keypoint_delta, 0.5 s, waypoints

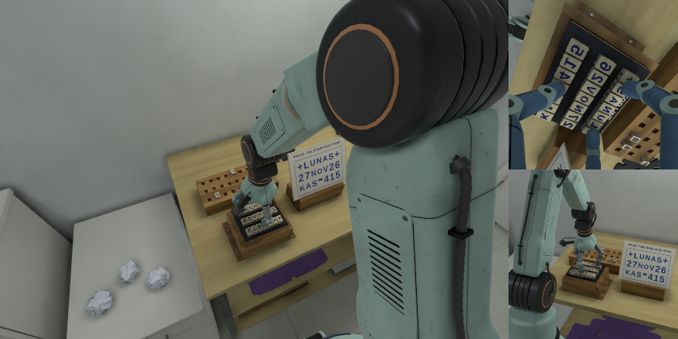R 10 593 400, -3 100 6, -41 -6 91, 74, tips 0 -45 146, 39 22 147, -39 22 146. Base. Camera 705, 0 73 69, 100 0 0

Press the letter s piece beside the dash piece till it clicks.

R515508505498502506498497506t500500500i500500500m500500500 B500500500
